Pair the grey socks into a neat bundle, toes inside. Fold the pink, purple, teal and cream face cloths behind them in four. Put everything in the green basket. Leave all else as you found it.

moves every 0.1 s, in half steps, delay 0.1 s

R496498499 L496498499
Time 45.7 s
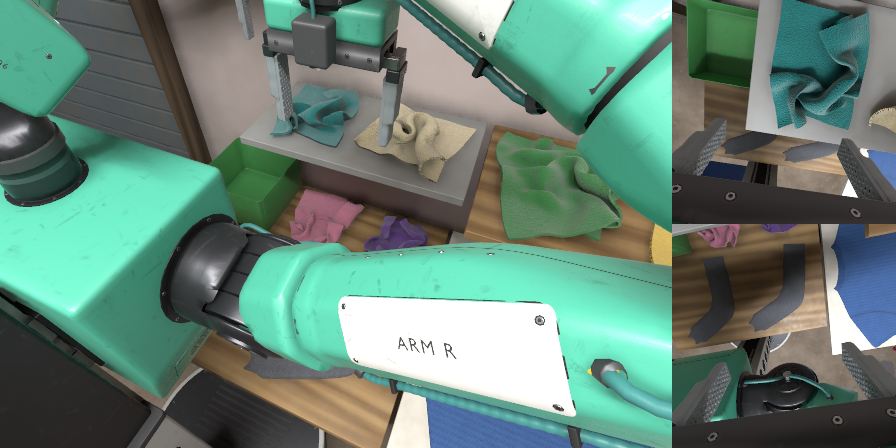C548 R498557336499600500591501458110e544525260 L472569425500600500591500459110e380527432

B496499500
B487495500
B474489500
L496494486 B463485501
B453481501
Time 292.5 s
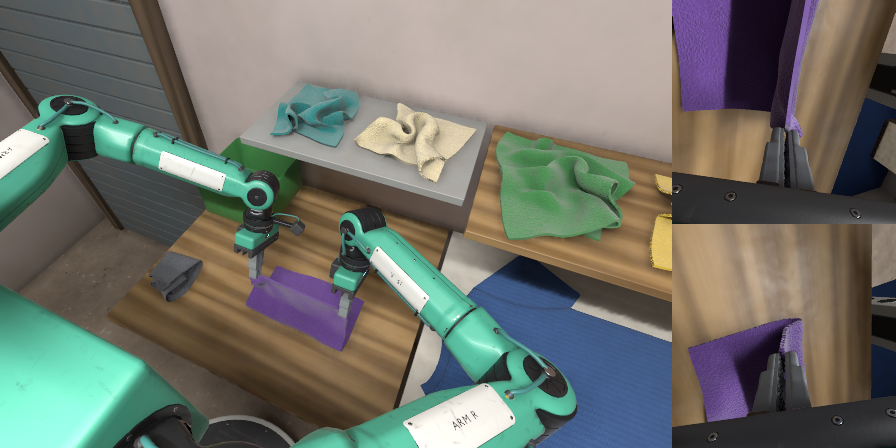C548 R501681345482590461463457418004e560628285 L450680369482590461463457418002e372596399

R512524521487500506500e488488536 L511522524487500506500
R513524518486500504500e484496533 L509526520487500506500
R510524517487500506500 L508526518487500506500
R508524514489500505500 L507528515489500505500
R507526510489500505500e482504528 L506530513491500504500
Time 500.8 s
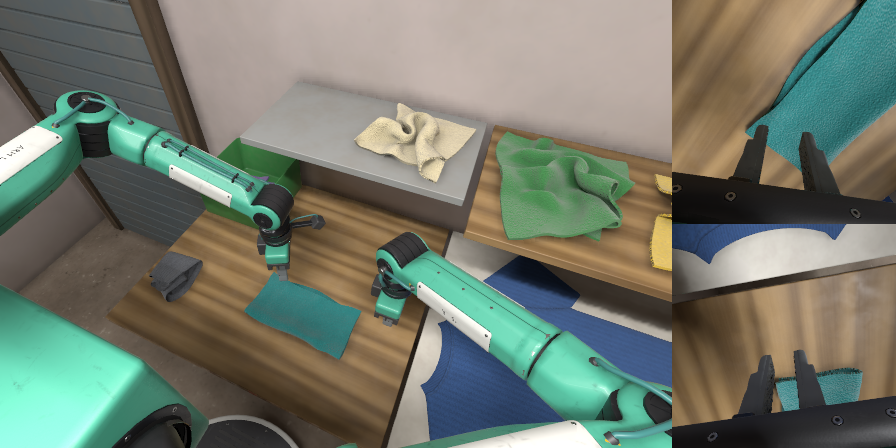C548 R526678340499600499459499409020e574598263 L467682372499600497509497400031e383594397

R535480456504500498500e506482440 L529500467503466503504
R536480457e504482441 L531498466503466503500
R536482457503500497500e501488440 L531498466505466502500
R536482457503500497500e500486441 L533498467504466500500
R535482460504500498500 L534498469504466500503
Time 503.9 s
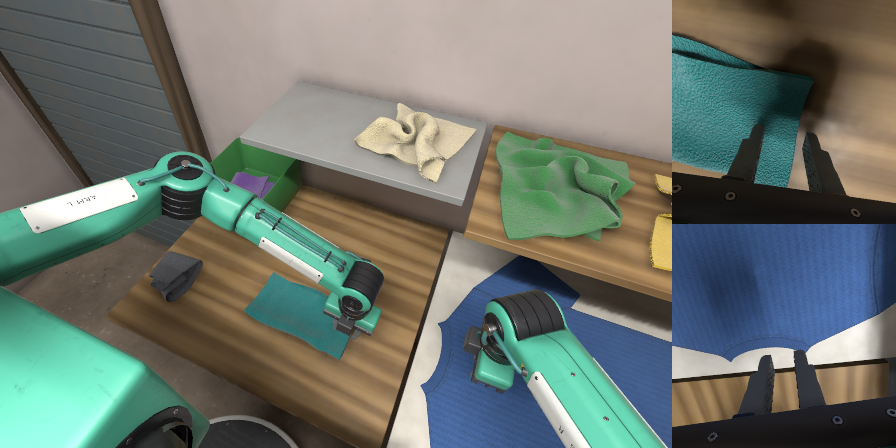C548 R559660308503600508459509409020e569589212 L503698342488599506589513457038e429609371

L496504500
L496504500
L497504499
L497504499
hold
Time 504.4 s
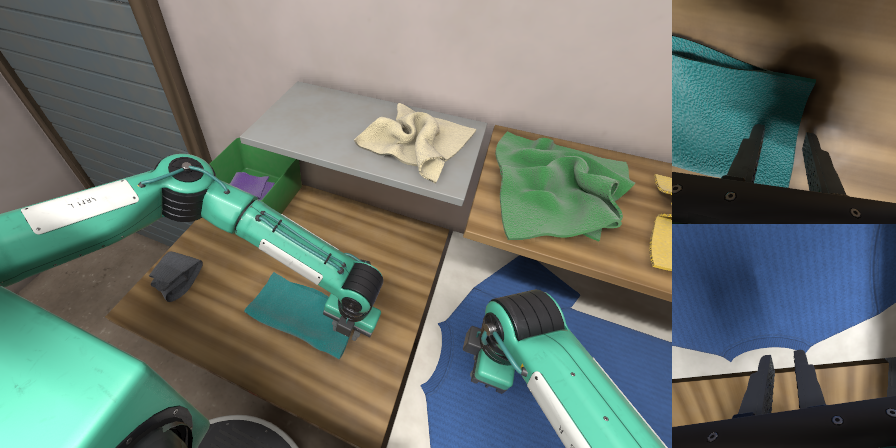C548 R559660308503600508459509409020e569589212 L503699342488599506589513457038e429610371

L497502499
L497504499
hold
R497498499
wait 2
L496502500499498498495
hold
L497502499
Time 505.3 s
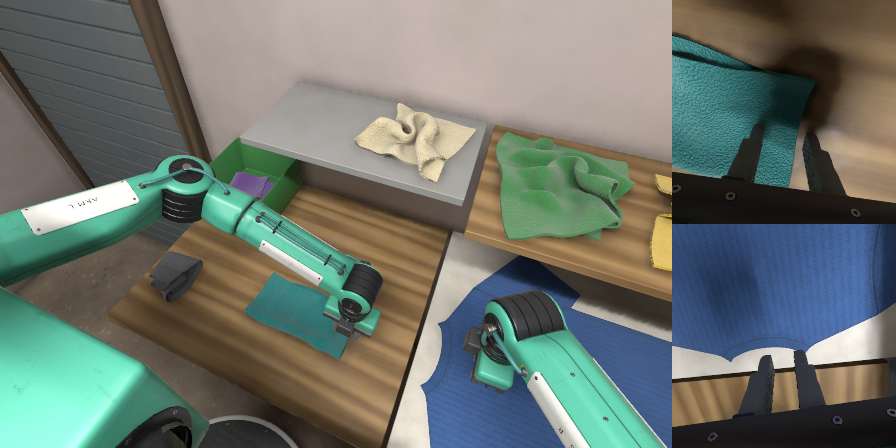C548 R559660308503600508459509409020e569589212 L503700342489599506590513458034e428611371

hold
L497504499500500500492
hold
hold
L499502498
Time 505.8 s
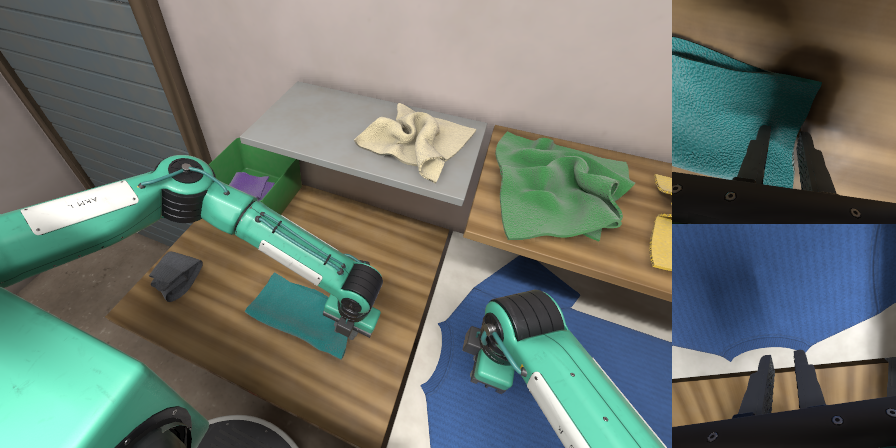C548 R559660308503600508459509409020e569589212 L503700342488599506590513458027e428611371

L499502498499500498493
hold
L497504499
hold
L497502499499500498492
hold
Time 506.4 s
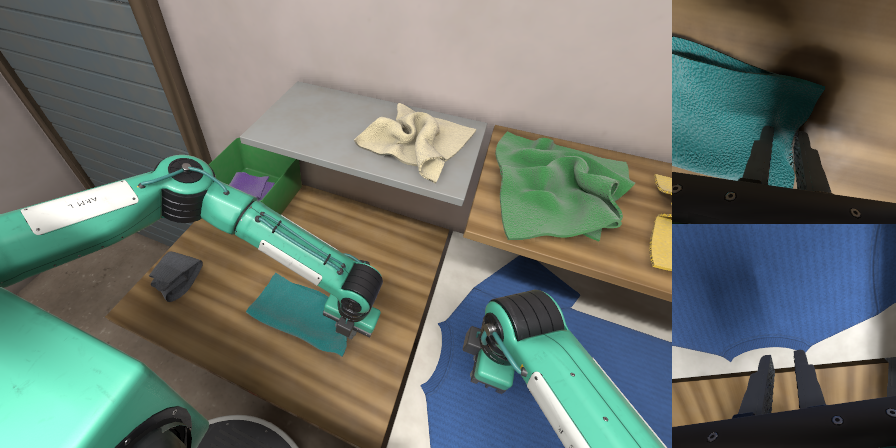C548 R559660308503600508459509409020e569589212 L503700342488599506590513458021e428611371

L499504498
hold
L499504498500502500493
L499504498500502500493
L499504498
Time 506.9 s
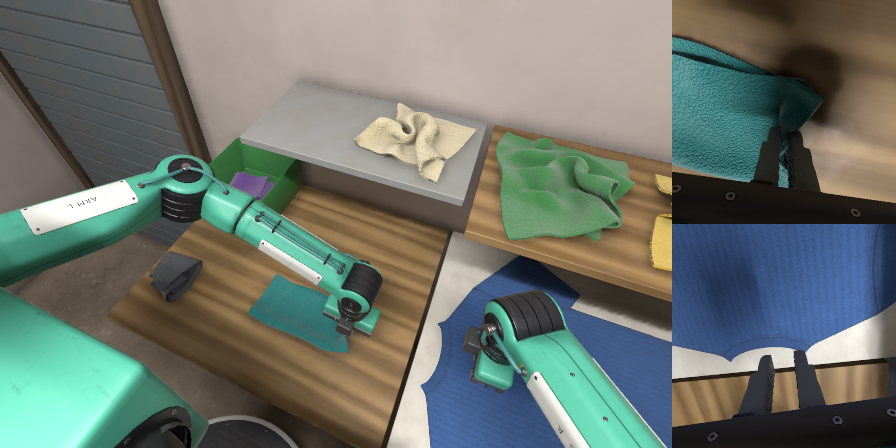C548 R559660308503600508459509409020e569589212 L503699342488599506589513457008e428611371

hold
hold
hold
L497502499
hold
hold
hold
L499504498
hold
hold
hold
hold
hold
hold
L497502499
hold
hold
hold
L499504498
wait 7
L497502499
hold
hold
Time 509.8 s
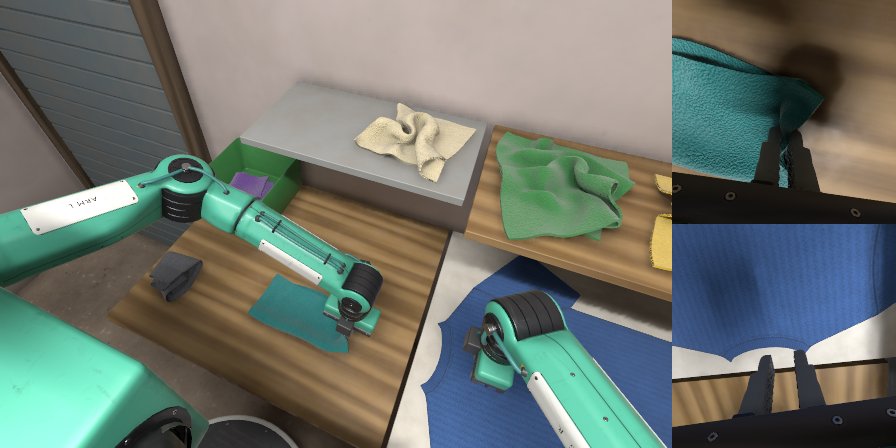C548 R559660308503600508459509409020e569589212 L503699342488599506589513457008e428611371

hold
L497504499
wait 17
L499502498
hold
hold
hold
L497496499499500498500
L496492500498500496500
L491482500497498493500
L488470503496498491500
L485462505495500489500
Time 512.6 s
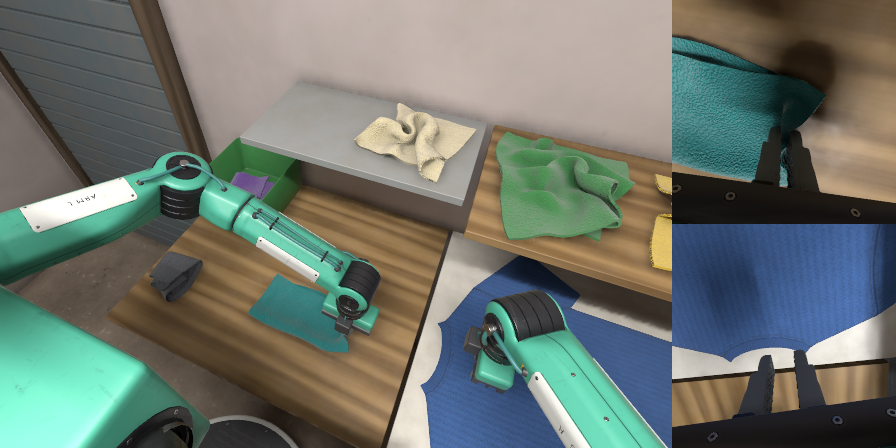C548 R560661308503600508459509409020e569589212 L502697342491599505590510458007e426610373

L481460506495500489500
L480460509495500489500
L479464507494500487500
L475466509492500486500e456480533
L473466512492500486500e451480533
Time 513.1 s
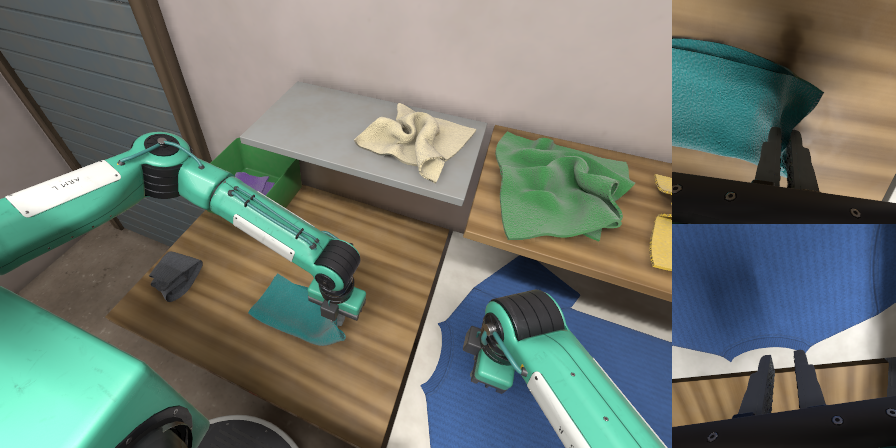C548 R559660308503600508459509409020e569589212 L498687344502600500591498458007e416605382

L469468514493500485500e446492531
L466468513493500485500
L465472514493500485500
L465478516493500485500
L465486516493500485500
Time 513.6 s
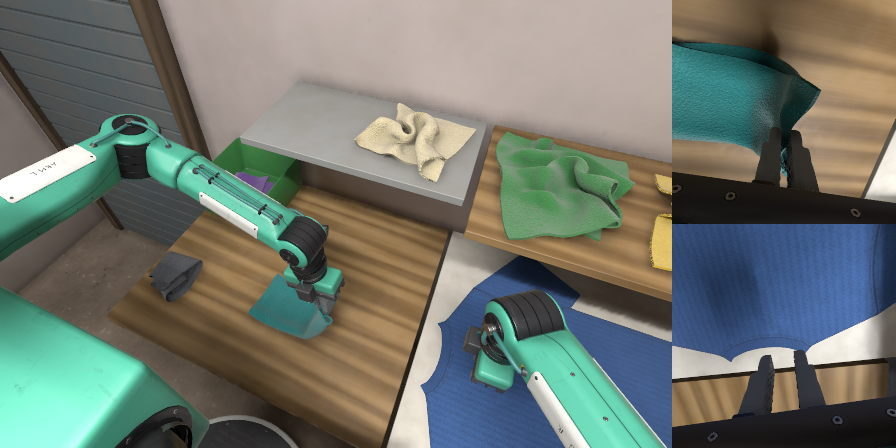C548 R559660308503600508459509409020e569589212 L490679348516599493589483458007e400601391

L463492515492500486500
L461498516491500484500
L462500517493500484500e430512514
L462502517493500484500e428514511
L461504516493500484500e425518508
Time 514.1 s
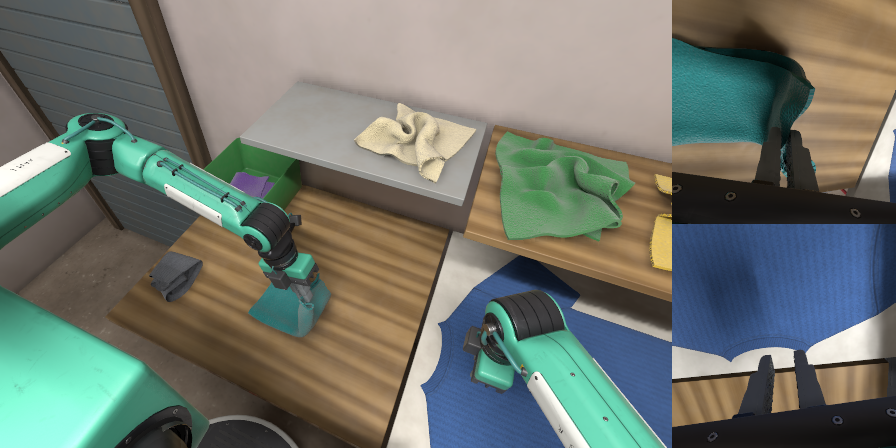C548 R559660308503600508459509409020e569589212 L480677353530595486586467460007e381604397

L461506516493500484500e427516504
L462506517493500484500
L464506517493500484500
L464510517493500485500
L465514514493500485500
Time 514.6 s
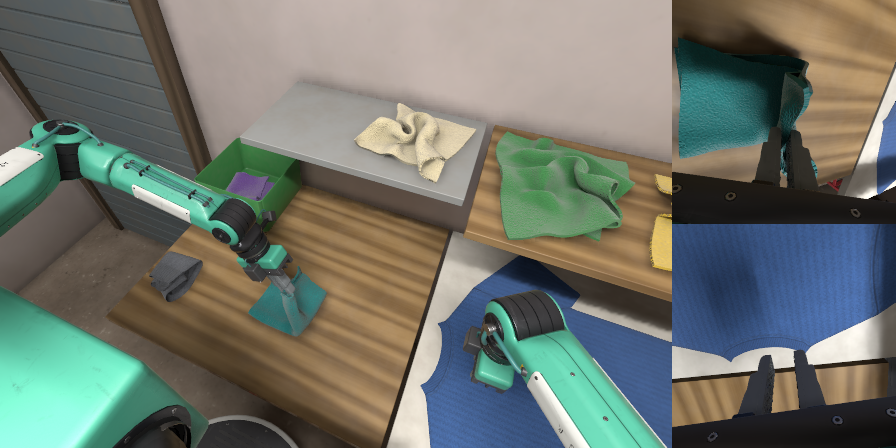C548 R559660308503600508459509409020e569589212 L470679358544588480579452463007e360609397

L465518514493500484500
L467522515493500484500
L469524514493500485500
L473528512493500485500
L476528511494500487500
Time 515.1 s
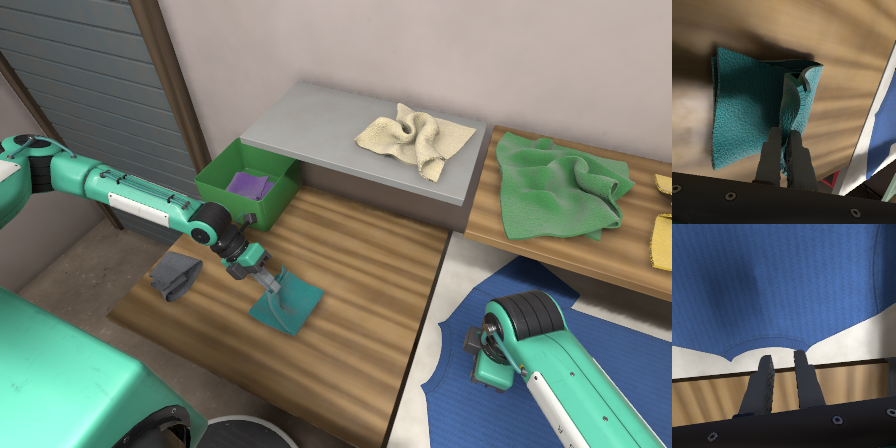C548 R559660308503600508459509409020e569589212 L461685362555579474571439466007e343615394

L479528507495500489500e474512490
L483526506496500491500e481512491
L488518503497500493500
L492510501
hold
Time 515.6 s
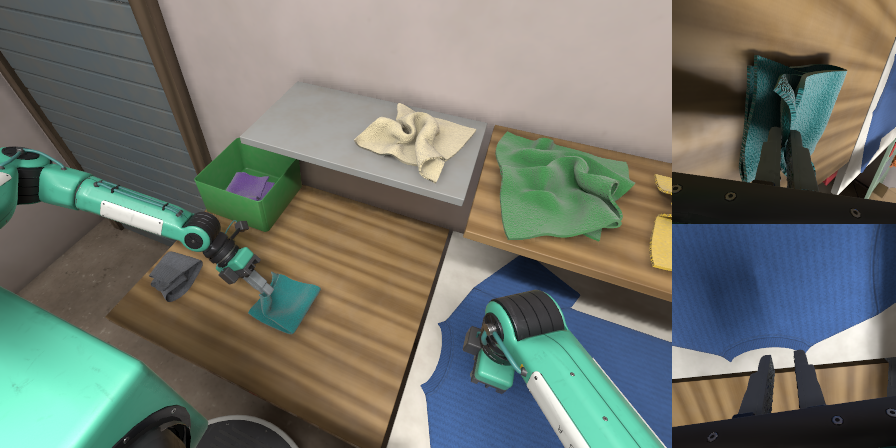C548 R559660308503600508459509409020e569589212 L457692364563572470565431469007e336619391

L497500499
hold
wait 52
L496498500
L495498498500500500505
L495498498
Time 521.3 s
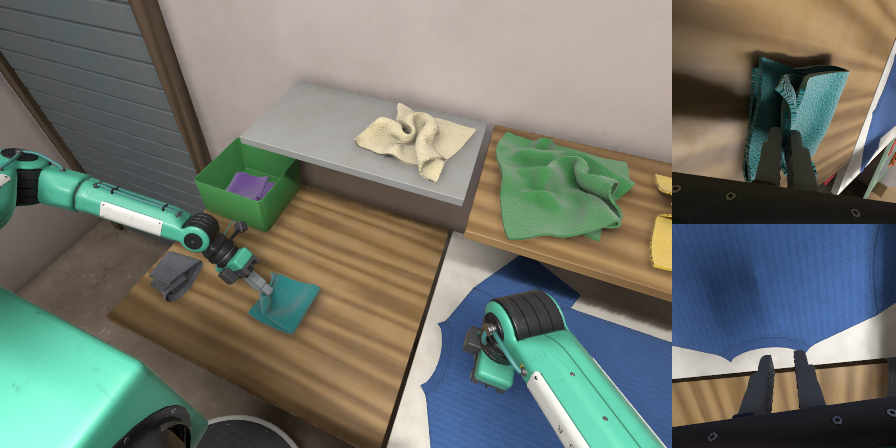C548 R559660308503600508459509409020e569589212 L456693364563572470565430469007e335620391

L495498498500500500507
L496496500
L496496500500500500505
L495496498
hold
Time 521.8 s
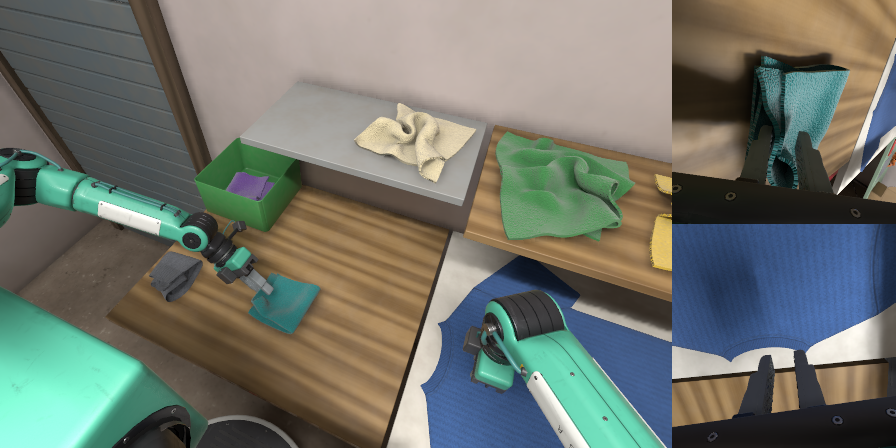C548 R559660308503600508459509409020e569589212 L455693364563572470565430469023e334619390

hold
L497498499
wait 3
L497498497
L494498496
L491496495
L488496492
